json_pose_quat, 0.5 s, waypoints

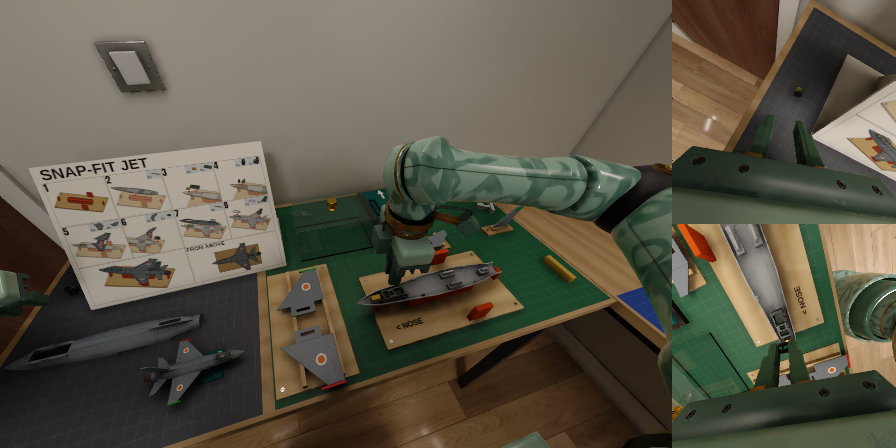R 402 -193 926, -1 0 -100, -99 16 1, 13. L 559 476 872, 46 12 -88, 27 -96 1, 29. Base. Camera 185 -23 1288, 70 -20 -68, -28 -96 0
{"right": {"position": [0.402, -0.193, 0.926], "rotation": [0.001, 0.650, -0.760, -0.003], "gripper": 0.013}, "left": {"position": [0.559, 0.476, 0.872], "rotation": [0.030, -0.960, -0.135, -0.244], "gripper": 0.029}, "base": [0.000, 0.000, 0.000]}

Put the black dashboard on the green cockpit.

{"right": {"position": [0.400, -0.190, 0.883], "rotation": [-0.002, 0.705, -0.709, -0.002], "gripper": 0.010}, "base": [0.000, 0.000, -0.001]}
